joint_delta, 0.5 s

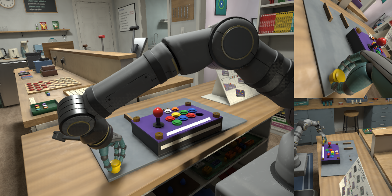R joints -55 46 12 71 -40 87 131, 366 370 34, 0 0 -100, 56 -83 0, 28, tips 13 18 104, 20 59 105, 5 59 105. Torso joints 447. Base. Camera -61 498 358, 82 -47 -31, -51 -86 -6

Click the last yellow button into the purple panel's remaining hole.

R499460501465509562459485t501512498i499493499m500495498 B500500500
